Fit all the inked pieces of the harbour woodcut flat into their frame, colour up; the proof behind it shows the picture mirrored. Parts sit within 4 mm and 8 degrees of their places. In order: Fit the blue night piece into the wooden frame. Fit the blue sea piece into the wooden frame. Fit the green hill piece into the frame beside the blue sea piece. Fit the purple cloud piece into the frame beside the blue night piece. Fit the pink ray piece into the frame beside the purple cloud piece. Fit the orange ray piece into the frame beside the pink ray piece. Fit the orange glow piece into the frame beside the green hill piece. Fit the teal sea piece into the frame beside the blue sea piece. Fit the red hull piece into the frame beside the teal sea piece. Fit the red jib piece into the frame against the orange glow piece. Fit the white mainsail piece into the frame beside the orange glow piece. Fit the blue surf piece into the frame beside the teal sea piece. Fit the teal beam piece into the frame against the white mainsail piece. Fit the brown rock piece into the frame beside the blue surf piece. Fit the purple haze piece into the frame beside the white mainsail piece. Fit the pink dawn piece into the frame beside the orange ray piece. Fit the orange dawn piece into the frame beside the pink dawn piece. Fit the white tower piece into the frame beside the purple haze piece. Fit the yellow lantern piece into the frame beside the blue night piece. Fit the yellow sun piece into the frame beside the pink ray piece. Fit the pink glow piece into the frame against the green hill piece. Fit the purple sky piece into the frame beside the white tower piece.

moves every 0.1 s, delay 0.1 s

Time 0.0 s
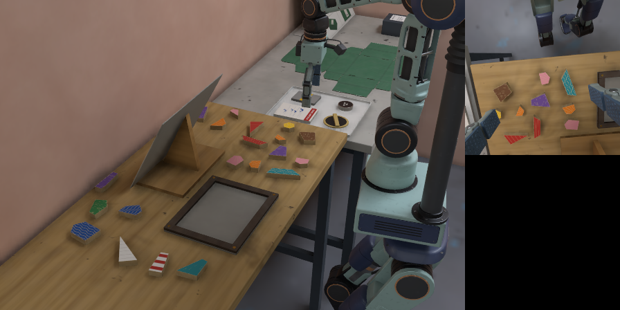C532 R557710660499600500472500404138e612613598

hold
R493497501499503500500
R483493504498508500500
R470489507497515500500
R459485509496522500500
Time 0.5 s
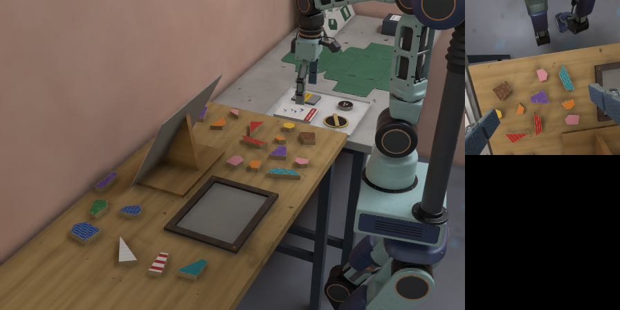C532 R552708662499600498464498407138e608613599

R452482510495527500500
R450481511494530501500
R451481511494531503500
R452481511495532504500
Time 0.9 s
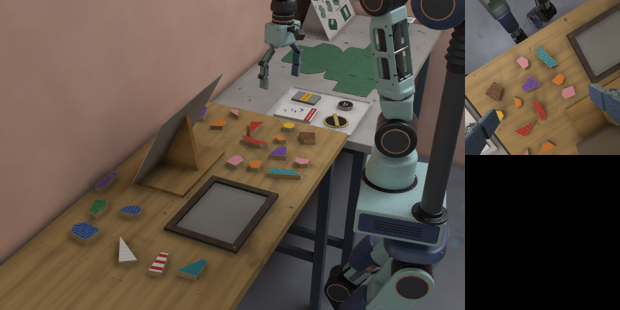C532 R531700666497599490429491431138e589615604

R455482510495532504500
R455482510495532505500
R455483510496532506500
R456483510497532506500
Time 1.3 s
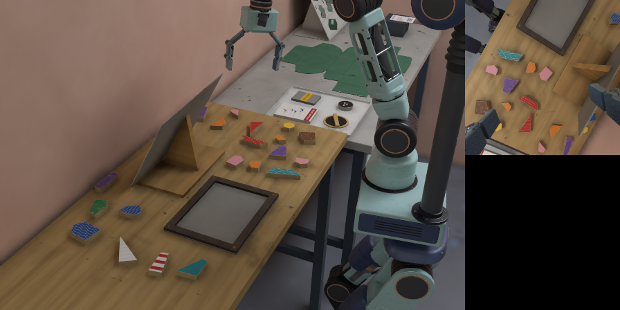C532 R511691670486598487405482473138e575619609

R455482510498532507500
R454482511499532507500
R454482511499532507500
R453481511500531508500
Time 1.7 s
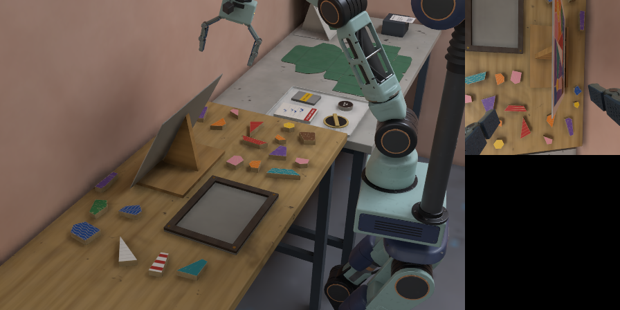C532 R490683674472596494406474523138e566623611

R452481511501530508500
R451480511502530507500e474516498
R455482511502526506500e472519500
R462486509502520505500
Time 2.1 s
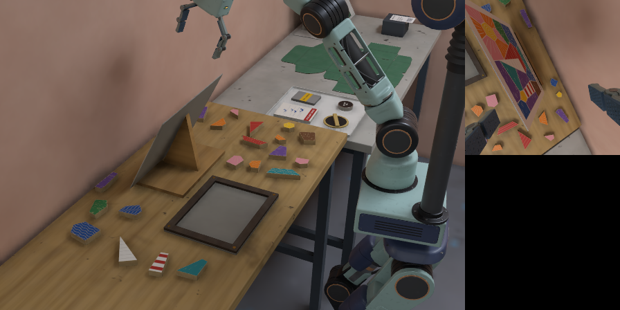C532 R469675678464593509429466561138e556630611

R472489508502514504500
R480492506502509503500
R489495504501505502500
hold
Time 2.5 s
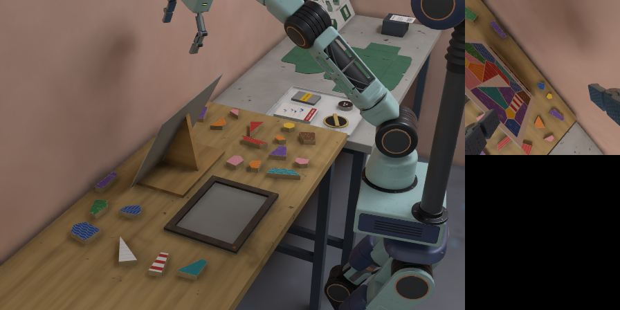C532 R458671681463591518443462573138e546638615

hold
R500499500501500501500
hold
R500500500500500500500
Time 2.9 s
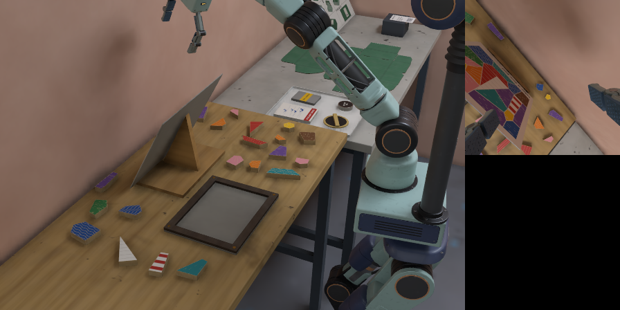C532 R458670681462590519445461574138e546638615

hold
R500501500500500500460
R506500496499500498460
R515499490498500495460
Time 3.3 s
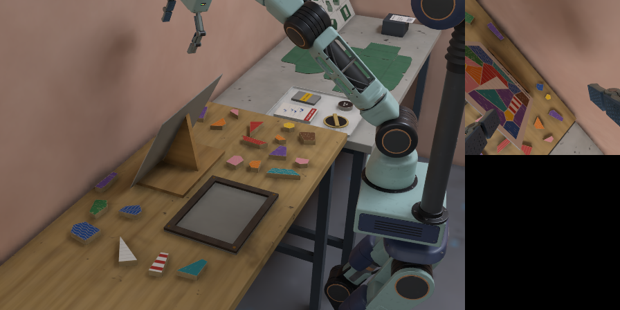C532 R458670681462591519444462574134e546638615

R526499484496501492460
R534500479493502488460
R538500477492502485460
R539501477491502484461
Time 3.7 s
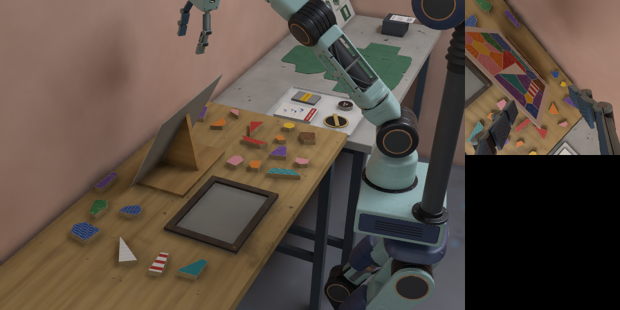C532 R470670674476596512441475577080e548635612

R537500476492501485500
R532499480493501488500
R525500484495501490500
R518500489496501493500
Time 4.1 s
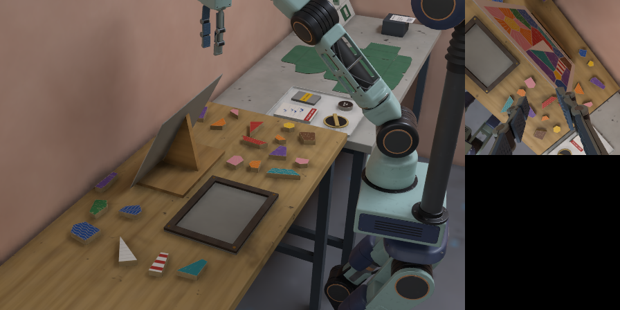C532 R485670665495600503440495580049e550634611

R511500493
R505500498499500498500
hold
hold
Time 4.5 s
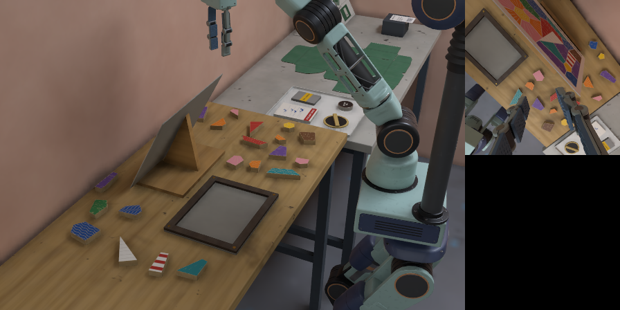C532 R489670662500600500440500580049e551633609

hold
B504502497
B516507488
R498501500 B530512476
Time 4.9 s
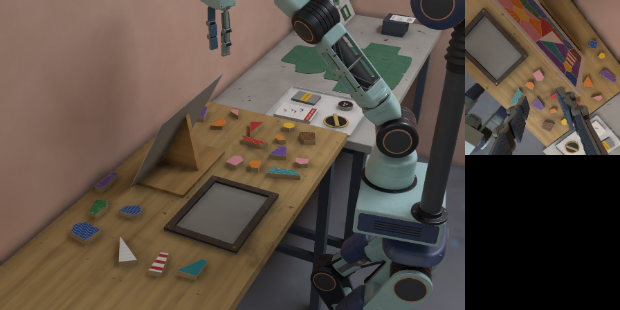C532 R489670663500600500441500581049e550633610

B542516467
B549519462
B549520463
B545518466
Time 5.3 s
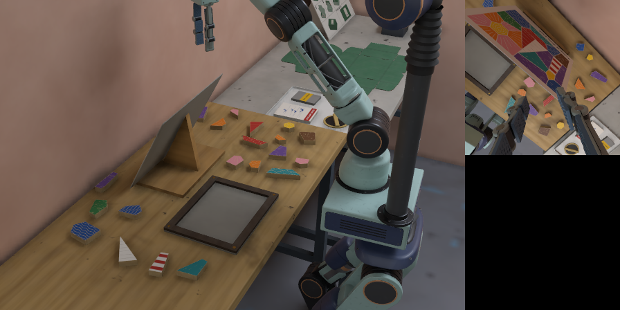C532 R476670674500600500449500586049e534633614

B534513474
B521508483
hold
hold
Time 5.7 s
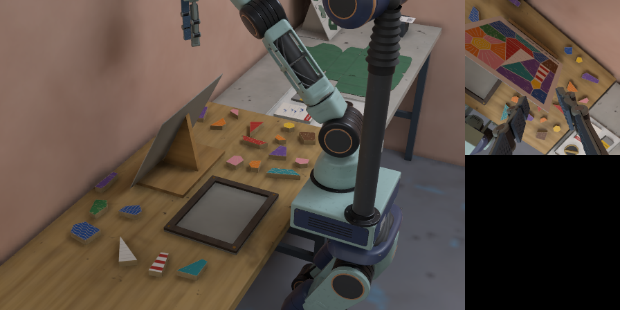C532 R468671683501600500455501590049e519633620

hold
hold
hold
hold
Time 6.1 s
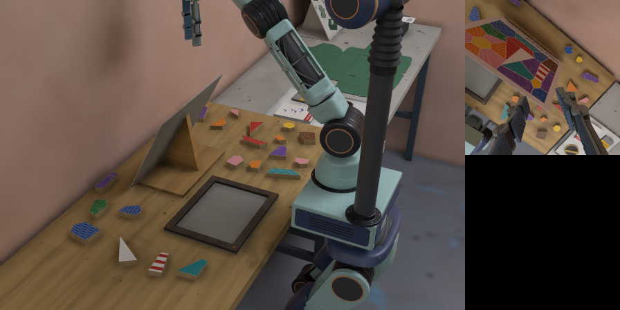C532 R468670682500600500455500589049e519633620

R500511505500496499500
R498523511501492498500
R496535516501488497500
R495540517502484497500
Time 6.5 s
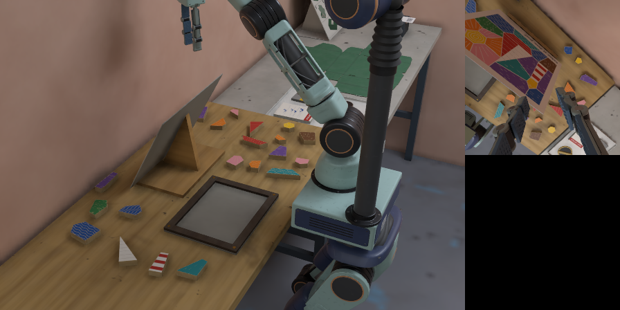C532 R468677686502600501448500585049e518634620

R494543517503482497500
R493541515503482497500
R492539514503482497500
R492537514504482498500
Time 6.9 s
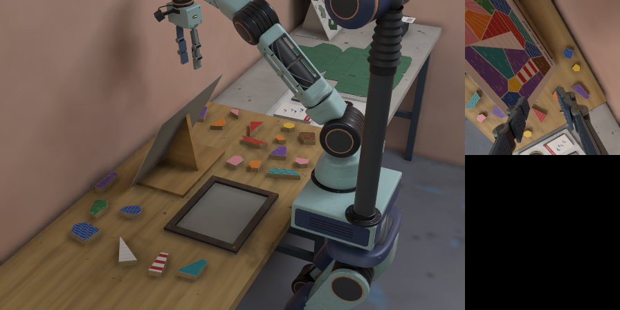C532 R465696693507600505427501569049e514638621

R491537511504481498500
R490536510504482498500
R489536509504482498500
R488536509504482499500
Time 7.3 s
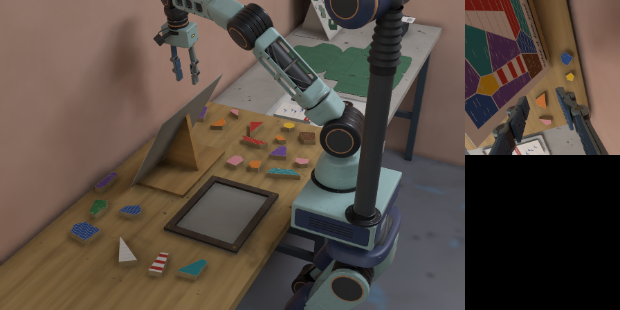C532 R460712698508599513411501546049e510641621

R487536508505482499500
R487536508505482499500
R486537507504482500500
R486538508504482500500e491510499
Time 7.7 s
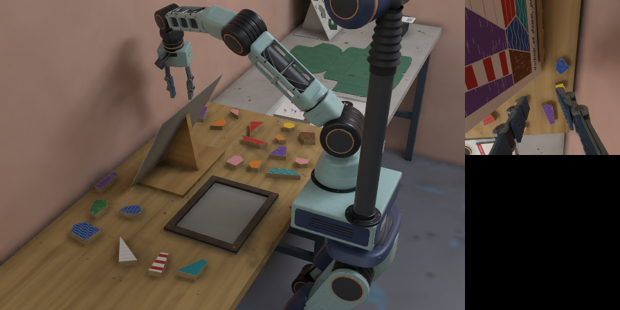C532 R455728701505598521402501519049e507645621

R485541508504481500500
R485542508505482500500
R487539508504485501500
R489534505503487501500
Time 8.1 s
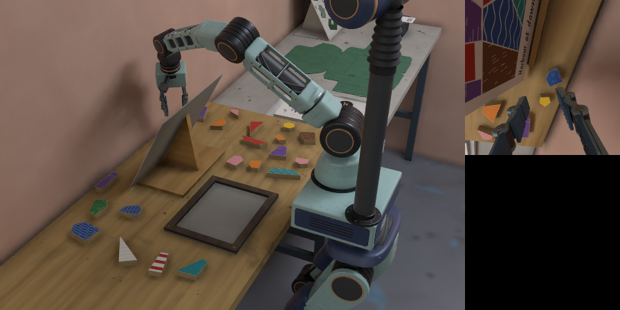C532 R448746705499596527400501492049e503650622

R492526504503490501500
R496518503502494501500
R498509501
hold
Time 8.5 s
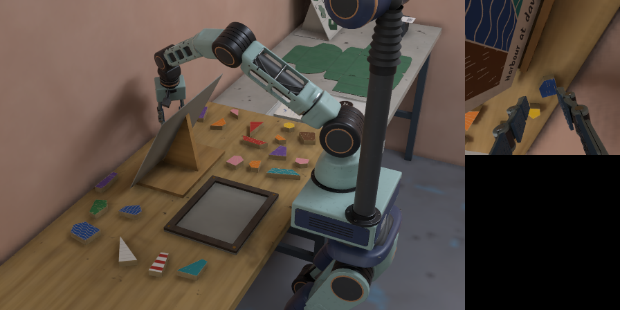C532 R445757706494595530402500479049e500655624

hold
hold
R498503501500499500500
R495506502
R493509502
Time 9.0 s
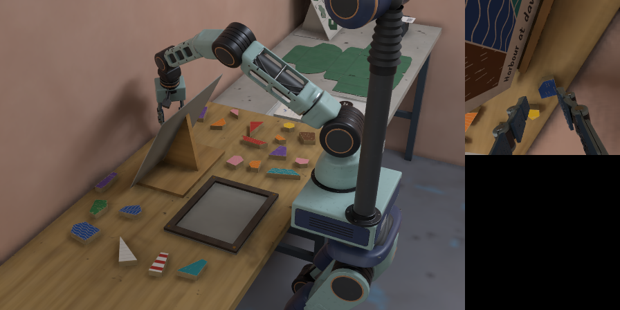C532 R445757706494595530402500479049e500655624

R494509501
R496509501
R498508500
R500509500
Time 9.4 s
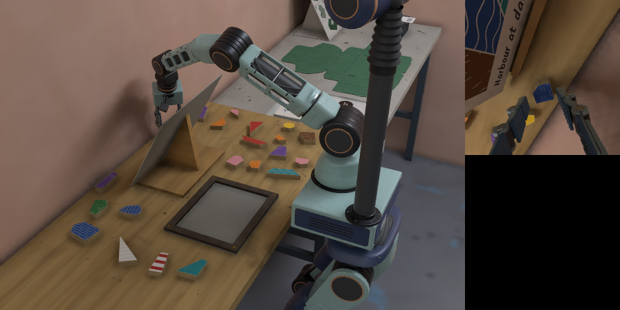C532 R442761707494595530402500479049e498659626

R500508500
R500505500
hold
hold
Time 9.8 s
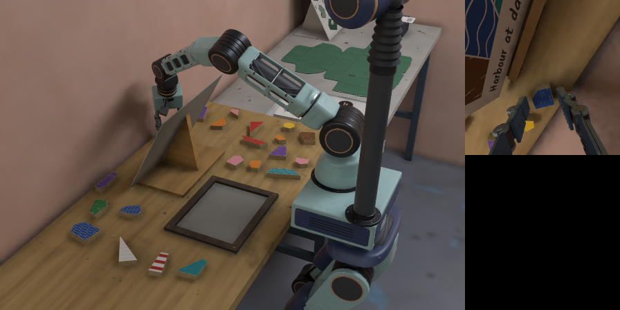C532 R442764707494595530402500479049e498660626

R500500500
R500500500500500500479
hold
hold
hold
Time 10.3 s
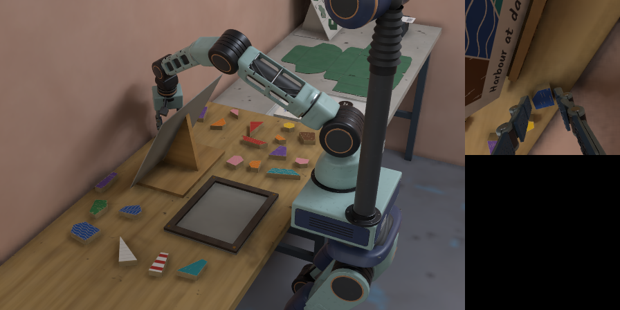C532 R442764707494595530402500479036e498660626

hold
hold
R500498500500500500494
R502488501
R505477504500501500500
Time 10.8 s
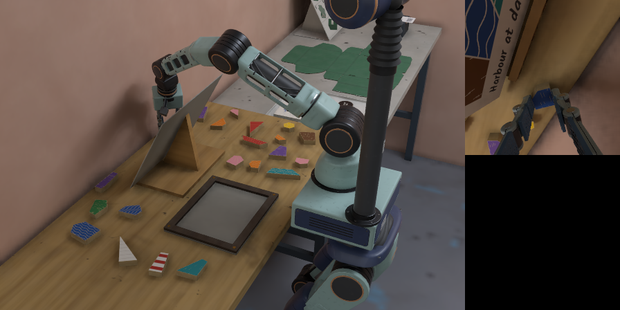C532 R442764707494595530402500479032e498660626

R517471513500502500500
R529471522500503500500
R537476527500504500500
R540479530500504500500
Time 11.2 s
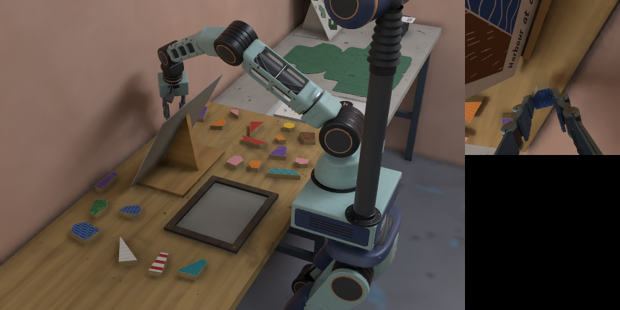C532 R449753712494595531402500481032e503653627

R540482530499504500500
R542483532500505499500
R542484531500505499500
R541484530500505500500
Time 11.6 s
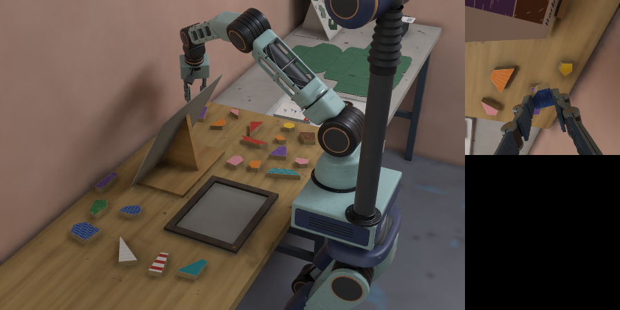C532 R467744726496595531401500488032e511648634

R541485530500505500500
R542484530500505500500
R544483525501505500500
R547483518501505500500e515491505
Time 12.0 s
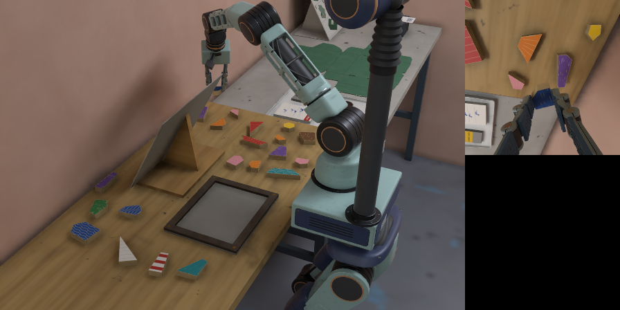C532 R485737740498595530400500495032e518646641

R547484502500505499500
R545486486500506499500
R537490469500506499500
R527493456500506499500
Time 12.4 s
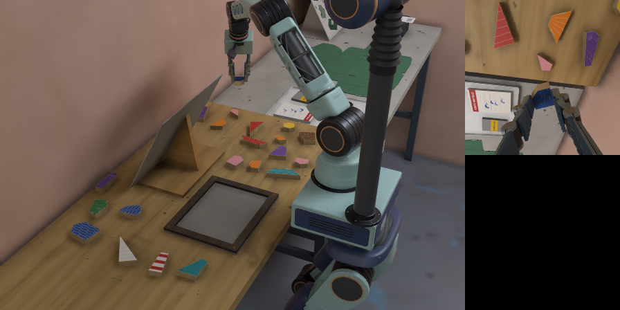C532 R505730742501595531400500503032e526638639

R519496450500506499500
R514499448499506499500
R513500447499506499500
R512500448499506499500
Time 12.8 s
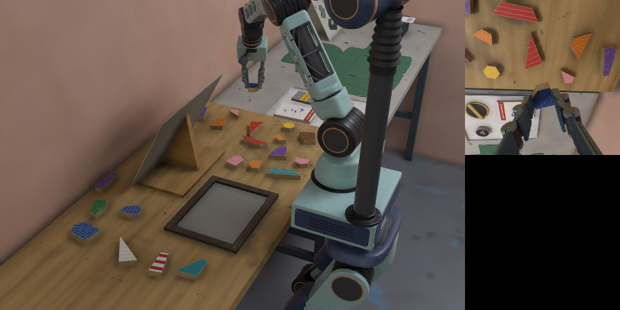C532 R516729721503595532401500512032e533626622

R510500447499506499500
R508501446499506499500
R504503446499506499500
R499505447499506500500
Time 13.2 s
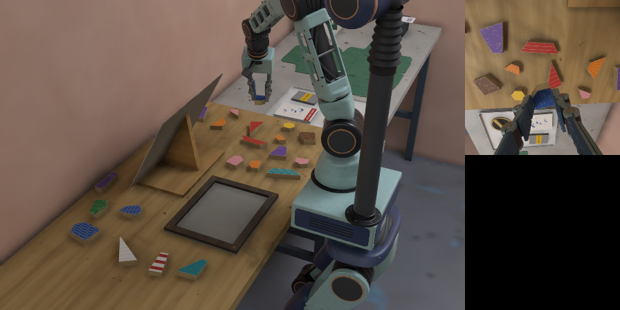C532 R521729697506595531402500520032e544617606

R493508447499506500500
R488510449499505499500
R482513452499505499500
R478515454499505500500
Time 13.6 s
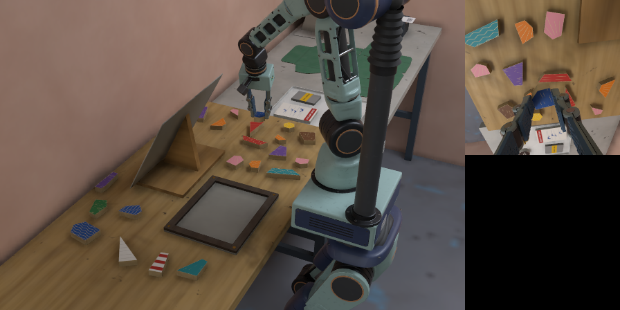C532 R519733674509595530404500528032e557614599

R473517456499505500500
R469518459499505500500
R466519460500504500500
R467519462500504501500
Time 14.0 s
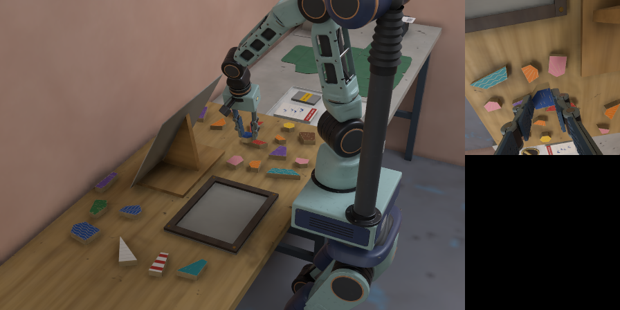C532 R508740655512595529407501536032e549615594

R467520461499504501500
R467520462499504501500
R470518467499503501500
R475515472499502501500
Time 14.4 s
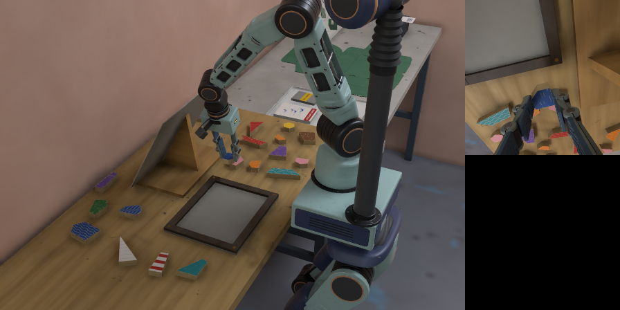C532 R494749638515595529409501542032e535620585

R482512479499502501500
R488509486
R494505493
hold
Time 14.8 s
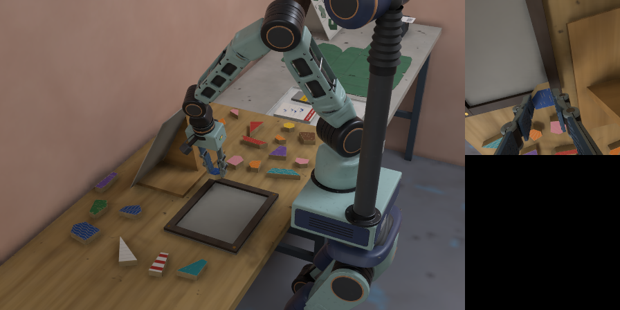C532 R485754628515595528411501545032e528625579

hold
hold
hold
R502504499
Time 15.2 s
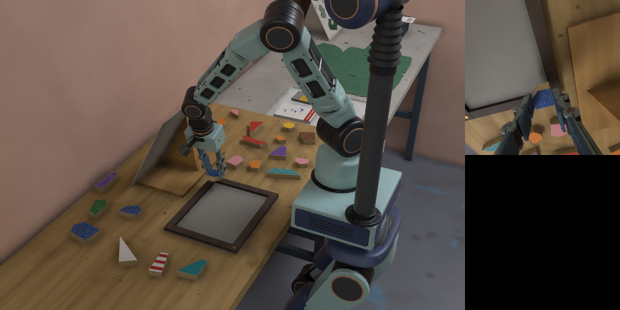C532 R485755627514595527410501545032e528625579

R504508498500500501500
R503508499
R501507500
R499506500
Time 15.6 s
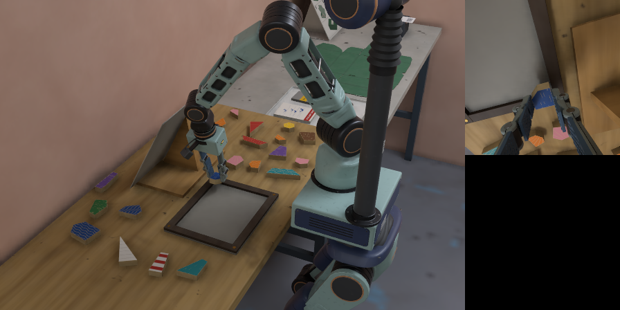C532 R486757627514595527410500545032e527626579

R500506500
R500507500
R500508501
R499507502
